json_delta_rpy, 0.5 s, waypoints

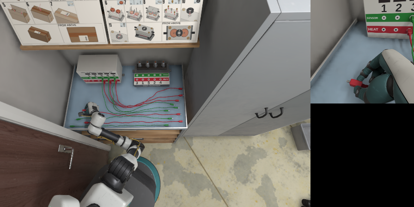R 514 -318 960, 58 39 -72, 55 -83 -1, 1, tips 15 35 124, 17 57 125, 7 44 72, -10 40 64, -21 39 58. Base. Camera -114 -293 2094, 20 -28 -94, -83 -56 -1

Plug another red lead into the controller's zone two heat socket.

{"arm": {"position": {"x": 13.8, "y": -65.5, "z": 20.8}, "rotation": {"roll": -0.3, "pitch": 0.1, "yaw": -34.1}, "grip": 0.00, "thumb": {"thumb_x": 3.7, "thumb_y": 25.8, "thumb_z": -11.2}, "index": {"index_x": 3.5, "index_y": -24.9, "index_z": -12.3}, "middle": {"middle_x": 0.0, "middle_y": 0.1, "middle_z": -5.1}, "ring": {"ring_x": 0.1, "ring_y": -0.1, "ring_z": -5.1}, "little": {"little_x": 0.3, "little_y": -0.2, "little_z": -3.8}}, "base": {"forward": 0.3, "left": 0.7, "turn_left": 0.0}}
